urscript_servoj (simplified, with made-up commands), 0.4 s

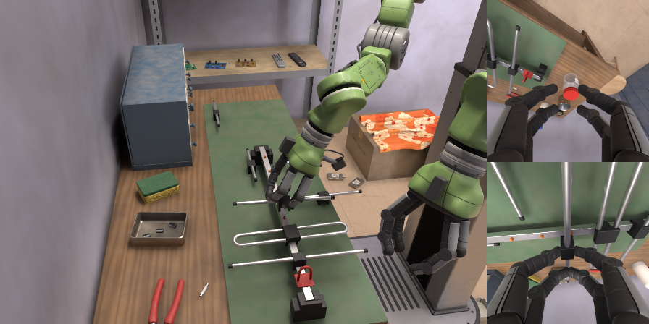R joints -51 26 2 69 132 95 116, 500 198 115, 45 4 -89, 4 100 6, 13, tips 19 -14 145, 18 14 146, -18 5 145, -18 -3 145. L joints 50 -28 44 104 149 118 32, 359 466 209, 37 20 -91, -48 88 0, 30, tips 19 23 147, 18 -23 146, -18 -22 146, -18 22 146. Torso joints 792. Base. Camera 660 844 683, -11 -80 -58, -99 14 -1
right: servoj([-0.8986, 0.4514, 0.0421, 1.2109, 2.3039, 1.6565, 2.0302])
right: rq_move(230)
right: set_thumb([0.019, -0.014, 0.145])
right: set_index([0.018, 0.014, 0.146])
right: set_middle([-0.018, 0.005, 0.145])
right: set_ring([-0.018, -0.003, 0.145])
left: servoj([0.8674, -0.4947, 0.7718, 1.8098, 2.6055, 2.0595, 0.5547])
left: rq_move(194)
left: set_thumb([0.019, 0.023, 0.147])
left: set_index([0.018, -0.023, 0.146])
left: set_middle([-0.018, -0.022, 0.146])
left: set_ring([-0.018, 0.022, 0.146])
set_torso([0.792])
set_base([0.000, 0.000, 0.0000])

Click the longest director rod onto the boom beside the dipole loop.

right: servoj([-0.9069, 0.4782, 0.0240, 1.1699, 2.3356, 1.6003, 2.0433])
right: rq_move(255)
right: set_thumb([0.019, 0.023, 0.119])
right: set_index([0.018, -0.036, 0.104])
right: set_middle([-0.018, -0.041, 0.101])
right: set_ring([-0.018, 0.044, 0.099])
left: set_middle([-0.018, -0.023, 0.146])
left: set_ring([-0.018, 0.023, 0.146])
set_base([0.000, 0.000, 0.0001])
